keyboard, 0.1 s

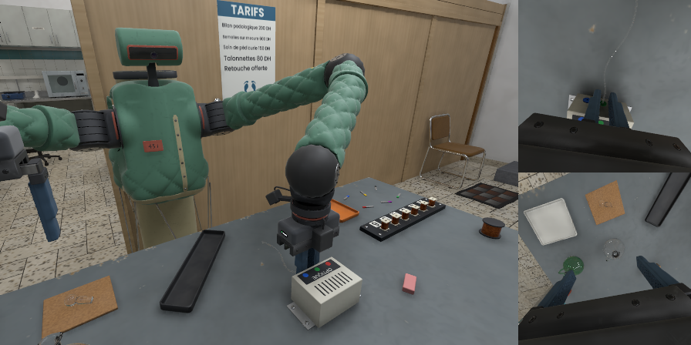R -301 173 247, 0 100 0, 88 0 47, 110. L 88 368 423, 1 100 0, 84 -1 54, 15. Camera 399, 0 36 93, 100 1 0

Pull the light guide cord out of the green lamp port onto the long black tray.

L> f1
